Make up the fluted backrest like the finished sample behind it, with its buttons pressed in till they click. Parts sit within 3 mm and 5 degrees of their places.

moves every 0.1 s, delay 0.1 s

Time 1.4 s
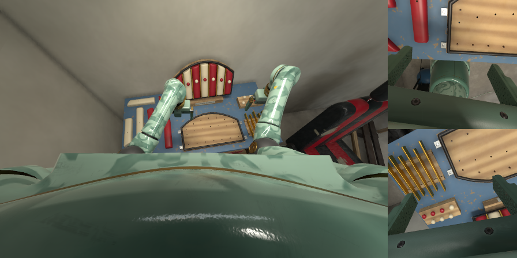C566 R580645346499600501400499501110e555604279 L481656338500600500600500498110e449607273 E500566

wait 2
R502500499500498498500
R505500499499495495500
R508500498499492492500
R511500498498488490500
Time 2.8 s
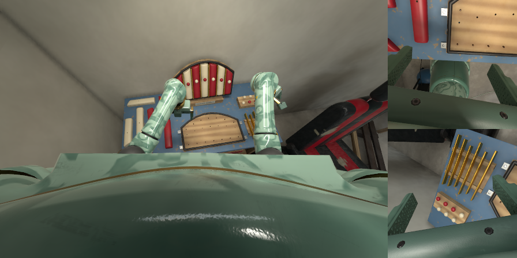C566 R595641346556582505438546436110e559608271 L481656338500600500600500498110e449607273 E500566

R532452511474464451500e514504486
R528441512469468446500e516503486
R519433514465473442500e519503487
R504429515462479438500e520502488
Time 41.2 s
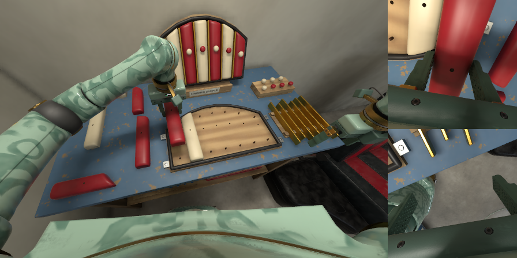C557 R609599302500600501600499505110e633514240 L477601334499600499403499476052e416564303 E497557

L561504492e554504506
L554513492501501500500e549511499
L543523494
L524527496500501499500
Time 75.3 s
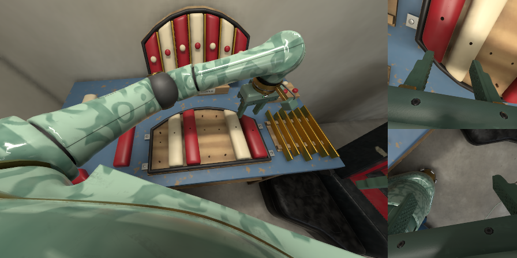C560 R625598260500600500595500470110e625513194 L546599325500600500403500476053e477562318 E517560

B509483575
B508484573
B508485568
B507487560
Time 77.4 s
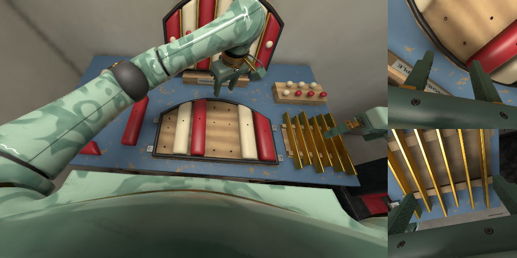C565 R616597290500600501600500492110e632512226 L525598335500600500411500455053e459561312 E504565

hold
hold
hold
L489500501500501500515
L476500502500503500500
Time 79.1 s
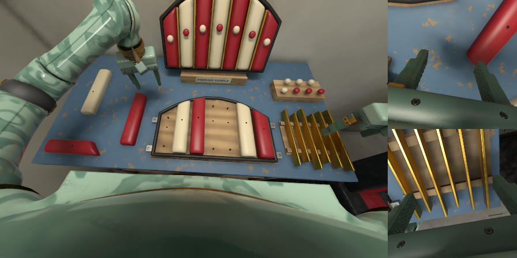C566 R615597292500600501600500494110e632512228 L452599343500600499402500480068e399565303 E503566

L436501506500507501500
L437502506500507501500
L438501505500507501500
L438501505500507501500
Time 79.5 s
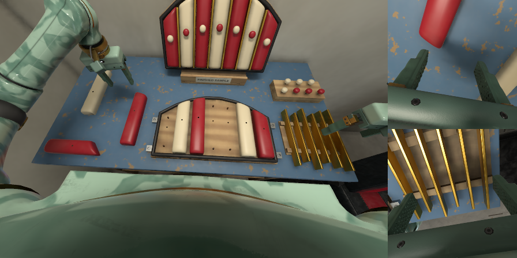C566 R615597292500600501600500494110e632512228 L426600345500600499401500490068e386565292 E503566

L437502505500507501500
L438505505500507500500
L443512505500506500500e495508487
L451520504500506501500e501514491
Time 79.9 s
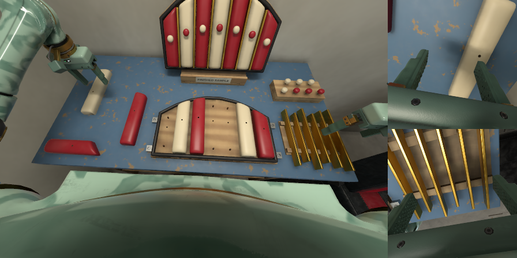C566 R615597292500600501600500494110e632512229 L400602348501600499400501500068e378565283 E503566

L470524502
L487522501
L497513501
L500505500
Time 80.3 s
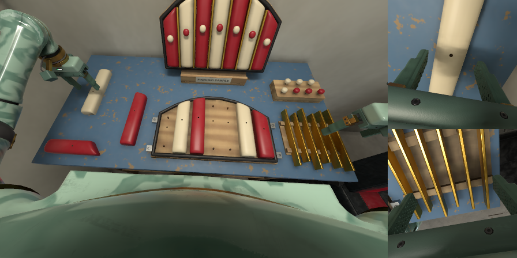C566 R615597292500600501600500494110e632512228 L388611349500600499400500504068e379570280 E503566

hold
hold
hold
hold
L502508500499501500500
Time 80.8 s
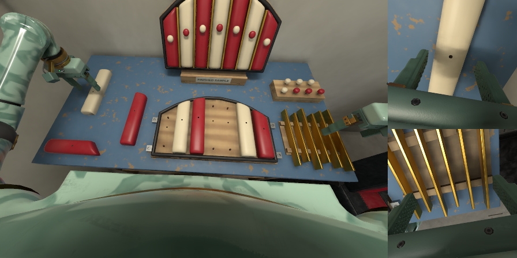C566 R615597292500600501600500494110e632512229 L388611349499600499400500504068e379571280 E503566

L503517501
L502521501
L501518500
L501510499
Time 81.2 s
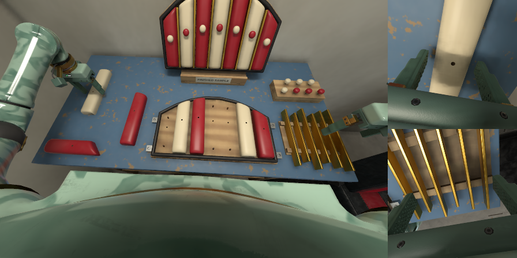C566 R615597292500600500600500494110e632512228 L389618349500600498400500505068e381574280 E503566

L500503499
hold
L499500500500500500495
hold
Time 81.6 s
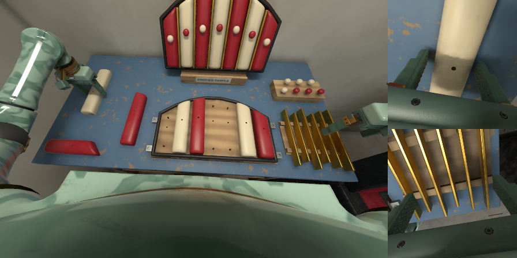C566 R615597292500600501600500494110e632512229 L389620349500600498400500505068e382575279 E503566

L500499500
hold
hold
L500500499500500500460
L500500499500500500460
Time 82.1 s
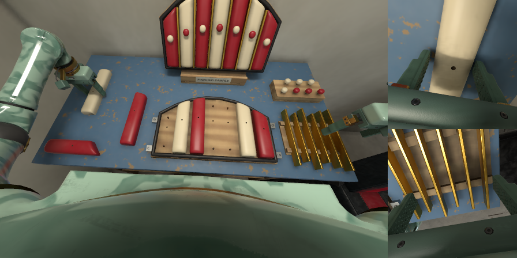C566 R615597292500600501600500494110e632512229 L389620349500600498400500505063e382575280 E503566

L500500499500500500490
L500500500500500500490
L500500500500500500490
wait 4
L500489499
L500478499
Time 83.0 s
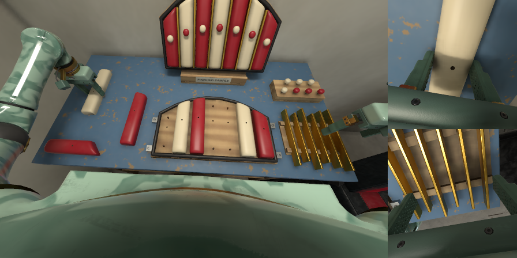C566 R615597292500600501600500494110e632512229 L389620349499600498400499505052e382575280 E503566

L500468500
L504464499501498499500
L517463496501488500500
L532467492500478500500
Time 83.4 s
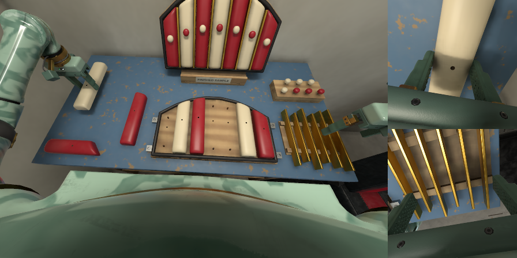C566 R615597292500600501600500494110e632512228 L390608349500600499400500504052e379569280 E503566

L542478489500471500500
L547489487500468499500
L548497487500467499500
L549499487500466499500
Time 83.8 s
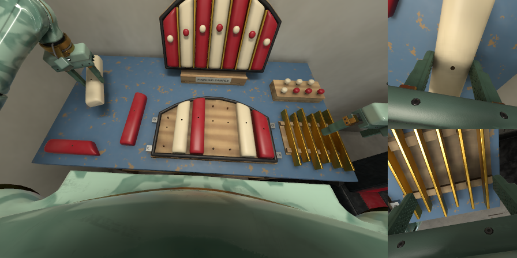C566 R615597292500600500600500494110e632512229 L405599345499600499406499466052e376561282 E503566

L550499487500466499500e509498514
L550499487500466499500
L550500487500466499500
L549499488500466499500
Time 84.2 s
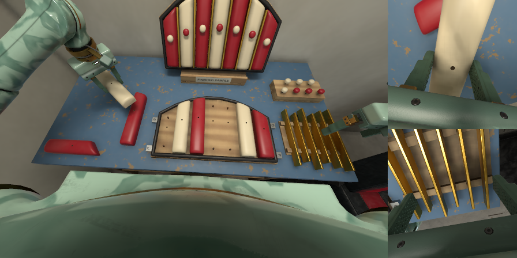C566 R615597292500600500600500494110e632512229 L423598340499600499429499429052e379559288 E503566

L549499487500466499500
L549499487500466499500
L549499487500467499500
L549499487500467499500e527495524
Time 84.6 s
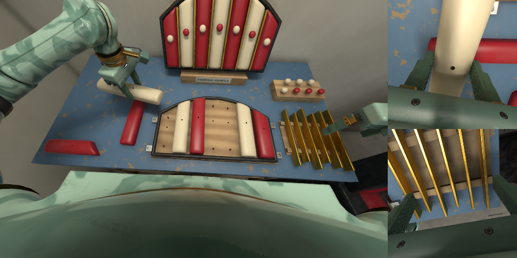C566 R615597292500600500600500494110e632512228 L446598334499600499478499402052e387556297 E503566

L549499487500466499500e530495523
L549499487500466499500e533492523
L548499487500466499500e535490522
L548499486500466499500e537490521
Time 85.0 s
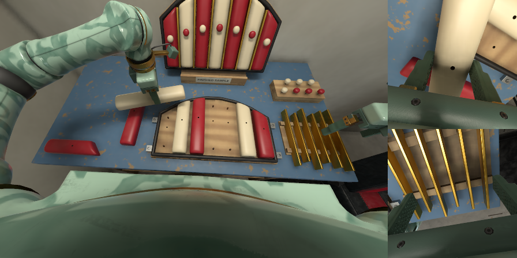C566 R615597292500600500600500494110e632512228 L464598329499600499521499402052e399553307 E503566

L549499486500466499500e540489519
L549499487500467499500e542488517
L548499487500467499500e543488514
L548499486500466499500e544488511
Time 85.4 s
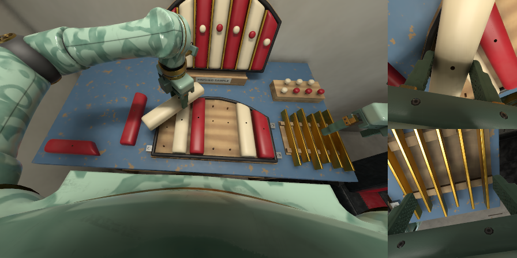C566 R615597292501600500600500494110e632512229 L487599323499600499569500428052e416548315 E503566

L548500486500466499500e546489508
L547504487500467499500
L544513488500470499500
L537522490500474499500
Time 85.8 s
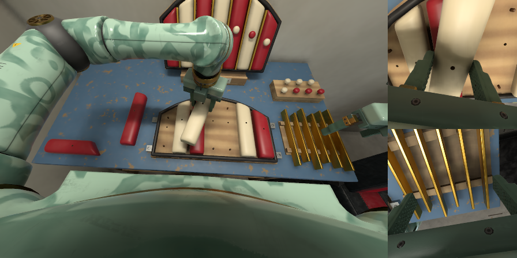C566 R615597292500600500600500494110e632512229 L507600317499600500595501470052e436544319 E503566

L521525494500484499500
L507522498
L500514500
hold
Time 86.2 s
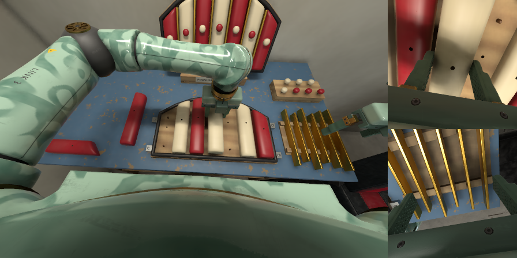C566 R615597292500600501600500494110e632512229 L517609314499600500600501494052e446547318 E503566

hold
hold
hold
L499501500
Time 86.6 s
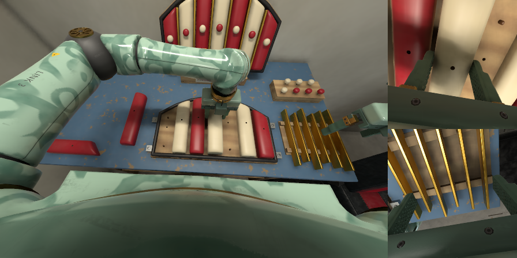C566 R615597292500600501600500494110e632512229 L517611314499600500600501494052e446549317 E503566

L499504499499500500500
L499505499
L499505499
L499505500
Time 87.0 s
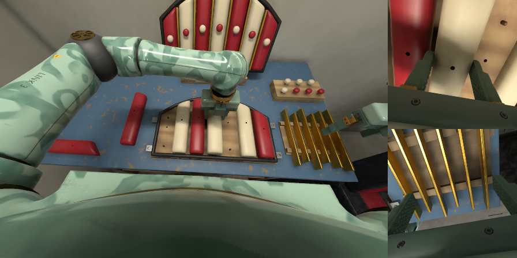C566 R615597292500600501600500494110e632512229 L517612314499600499600501494052e446550317 E503566

L500505500500499500500
L500504500
L500503499500500500505
hold
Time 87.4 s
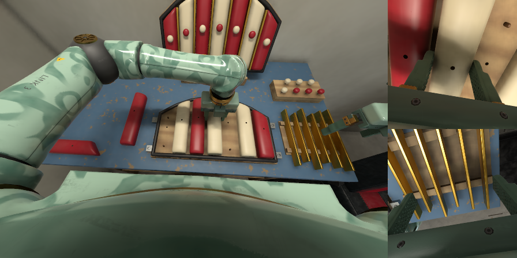C566 R615597292500600501600500494110e632512229 L517614314499600499600501494052e446551317 E503566

L500501500500500500510
L500500500
L499499499500500500500
hold
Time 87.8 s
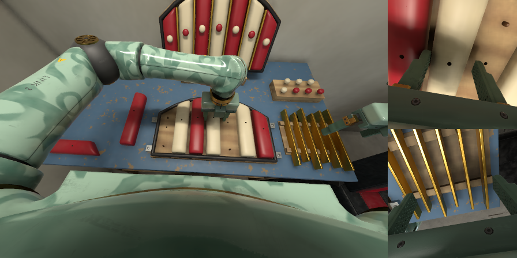C566 R615597292500600501600500494110e632512229 L517615314500600499600500494061e446552317 E503566

hold
L499500500500500500492
hold
hold
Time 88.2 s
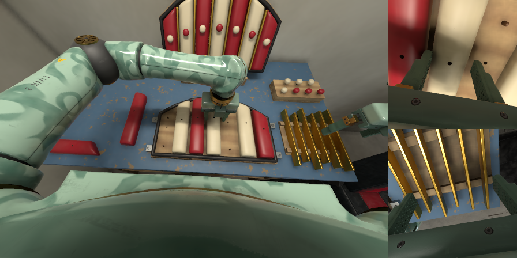C566 R615597293500600501600500494110e632512229 L517615314500600499600500494053e446552317 E503566

L500489499
L498478499
L486470501
L471469503500500500515
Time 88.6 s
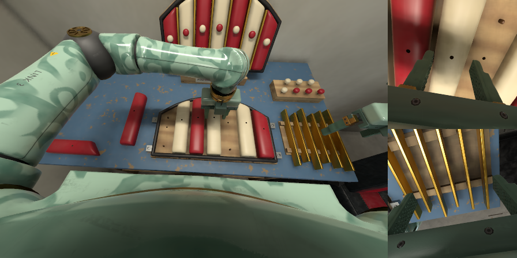C566 R615597292500600500600500494110e632512229 L517610314500600499600500494053e445548318 E503566

L456477505
L445488506e447493497
L440496506e442500492
L439499507e442501487
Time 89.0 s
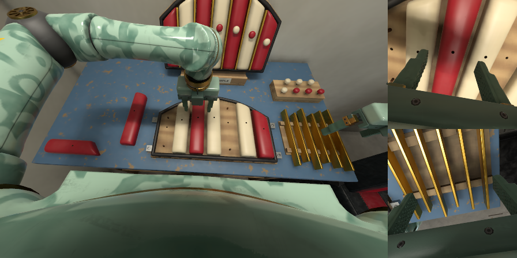C566 R615597293500600501600500494110e632512229 L498601316501600499600499494068e428541318 E503566

L439500507500501501500e442501482
L439500506e445501478
L439501506e447502473
L439501507e449501469
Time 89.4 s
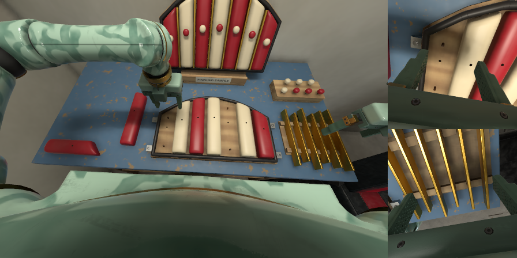C566 R615597293500600501600500494110e632512229 L476600319501600499600499493068e404542311 E503566

L438501507e453501465
L440504506499500502500
L446512505
L454520504500500501500
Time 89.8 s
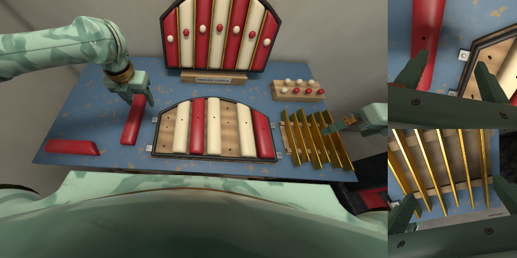C566 R615597292500600501600500494110e633512229 L448602322500600498600500493068e383543297 E503566

L471523503
L487520502
L497512501
hold
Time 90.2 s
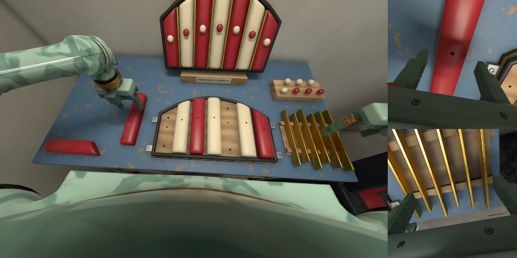C566 R615597292500600501600500494110e633512229 L438610323500600498600500493068e376546288 E503566

L500500499
hold
L500501499
L500508500
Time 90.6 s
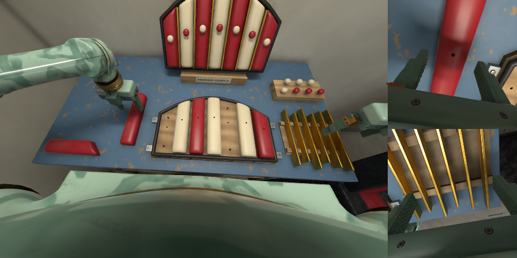C566 R615597292500600501600500494110e632512229 L438611323500600498600500493068e376547288 E503566

L500516500
L500520500
L500519500
L500512500
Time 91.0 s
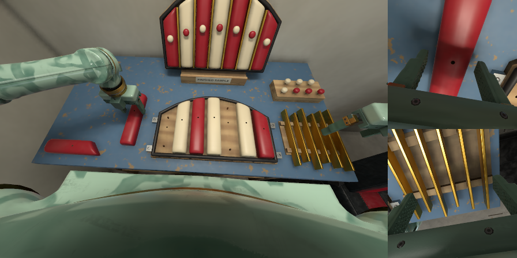C566 R615597292500600500600500494110e632512229 L438618323500600498600500493068e377550288 E503566

hold
hold
L500499499501501500495
hold
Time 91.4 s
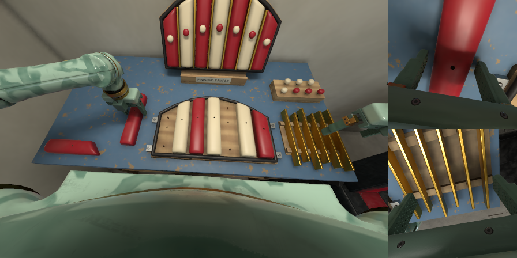C566 R615597292500600501600500494110e632512229 L438620323500600498600500493068e377551288 E503566

L500500500500500500500
hold
hold
L500499499
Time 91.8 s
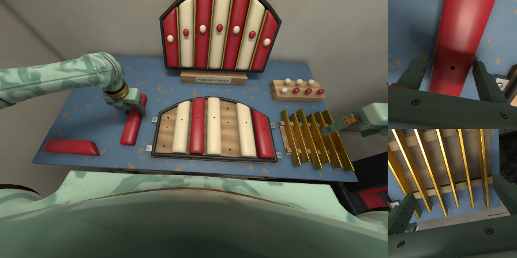C566 R615597292500600501600500494110e632512229 L438620323500600499600500492063e377551288 E503566

L500499499500500500460
L500499500500500500460
L500500500500500500460
L500500500500500500490
L500500499500500500490
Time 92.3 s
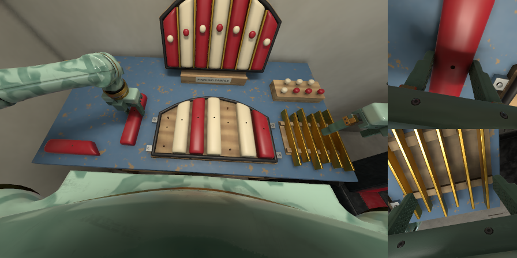C566 R615597292500600501600500494110e632512229 L438620323500600499600500492052e377551288 E503566

L500500499500500500490
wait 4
L499489500
L499478500
L500470500
L504466499
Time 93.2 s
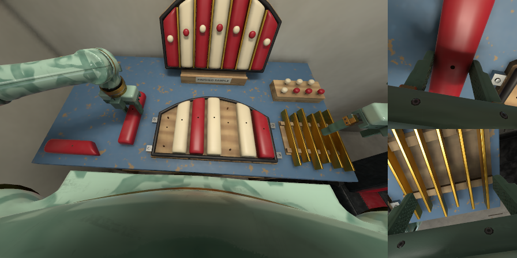C566 R615597292500600500600500494110e632512228 L437615323500600499600500492052e376549288 E503566

L518464498
L534467496
L549478494
L557489493
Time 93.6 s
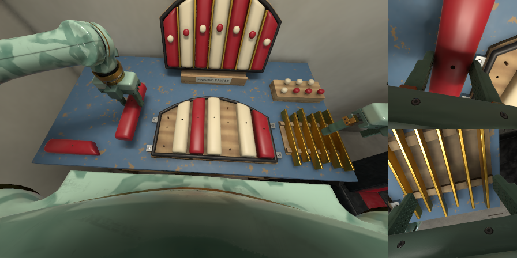C566 R616597292501600501600500494110e633512229 L445601323500600499600500493052e380543293 E503566

L560496493
L562499493
L562500492500499499500
L562499492e556501525
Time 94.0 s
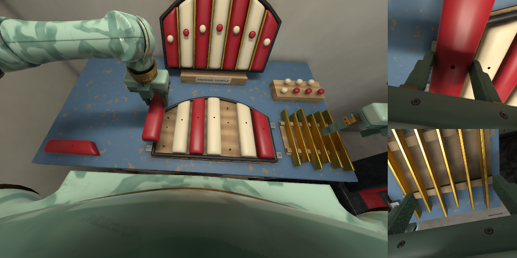C566 R615597292500600500600500494110e632512229 L466598320498600499600501493052e399540309 E503566

L561499492e557502520
L562500492e559501515
L562500492e560500510
L562500492e560501504
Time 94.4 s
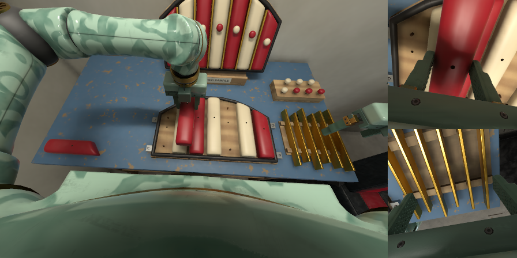C566 R615597292500600500600500494110e632511228 L492598317498600499600502493052e424539318 E503566

L561502493e559503499
L559505493e557505495
L552515493e550513492
L541523495e539519490
